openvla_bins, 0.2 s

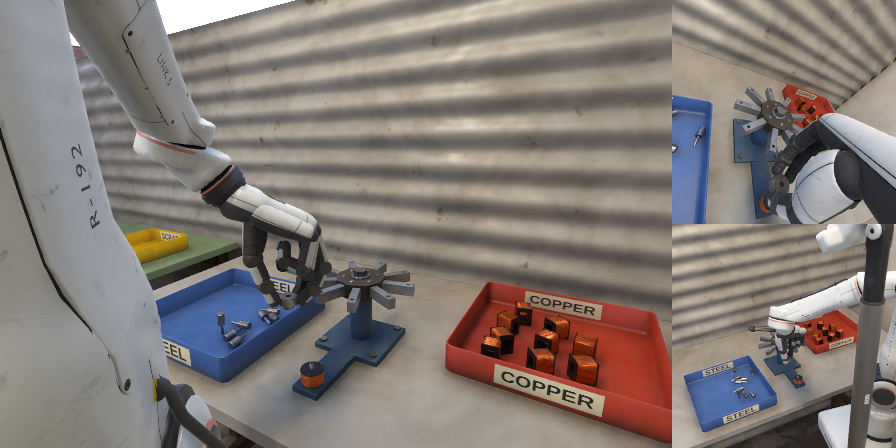R -81 114 612, 4 97 25, 93 -13 35, 22, tips 22 46 177, 34 89 178, 9 89 178, -15 61 80, -31 59 72. Base. Camera 414, -3 -97 -24

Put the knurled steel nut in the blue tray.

100 130 151 128 128 128 14 128 128 128 128 128 128 128 127 128 128 128 128 128 128 128 128 128 128
